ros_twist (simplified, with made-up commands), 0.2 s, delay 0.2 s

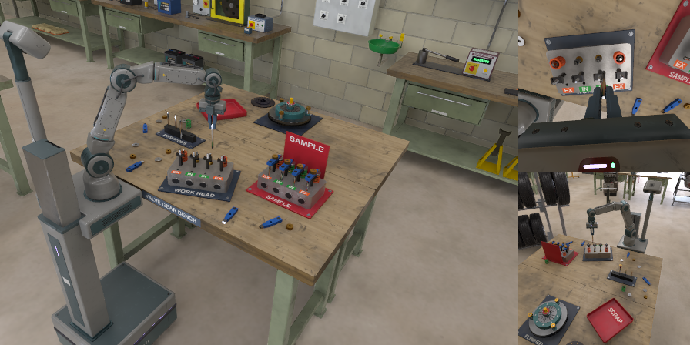R 447 -319 1258, -1 0 -100, 40 -92 0, 7. Base. Camera -781 -1297 2050, 72 42 -55, 54 -84 6

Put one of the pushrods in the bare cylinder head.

twist: {linear: {x: -0.063, y: -0.090, z: -0.128}, angular: {x: 0.02, y: 0.00, z: 0.00}}
gripper: {position: 0.000}
cmd_vel: {linear: {x: 0.000, y: 0.000}, angular: {z: 0.00}}
